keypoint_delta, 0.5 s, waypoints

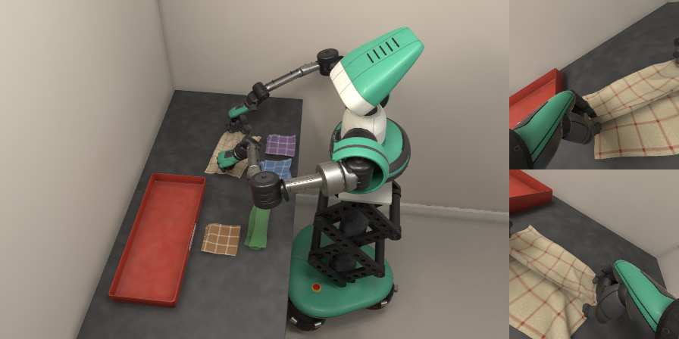R -82 1342 1470, -1 98 -18, -99 2 13, 27, tips 15 18 124, 15 76 125, 6 43 74, -10 40 66, -21 39 59. L -111 1352 1254, 4 99 17, 99 -2 -12, 0, tips 16 -40 123, 17 -55 124, 7 -45 63, -10 -43 56, -22 -42 51. Base. Camera 2229, 0 74 68, 100 0 0

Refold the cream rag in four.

R503513496487500501512500499t500511499i500489499m501500499r500500498l500501499 L500500500500500500500500500t501490496i501510496m500501501r500500500l500500500 B500500500
